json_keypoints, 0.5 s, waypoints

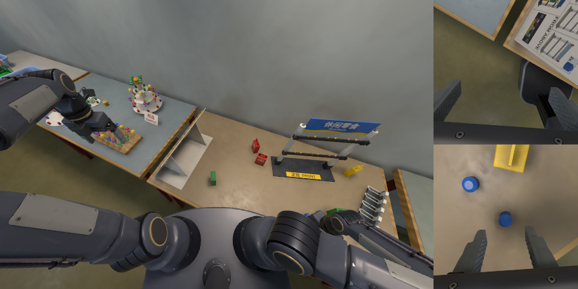R 113 -432 71, 0 0 -100, -91 -42 0, 48. L 370 411 402, 0 0 -100, 0 -100 0, 110. Base. Head 0 54. Camera 43 0 831, 58 0 -81, 0 -100 0
{"right": {"points": [112.9, -432.0, 190.8, 143.2, -417.9, 70.7, 82.1, -446.5, 70.9]}, "left": {"points": [370.0, 411.2, 521.7, 369.9, 346.1, 401.7, 369.9, 476.1, 401.6]}, "base": [0.0, 0.0, 0.000], "head": [0.002, 0.950]}

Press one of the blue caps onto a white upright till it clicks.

{"right": {"points": [115.5, -434.0, 135.2, 137.6, -423.5, 14.9, 90.8, -444.9, 15.5]}, "left": {"points": [370.2, 411.0, 521.8, 370.0, 345.7, 401.9, 370.0, 475.7, 401.6]}, "base": [0.0, -0.1, 0.000], "head": [0.003, 0.950]}
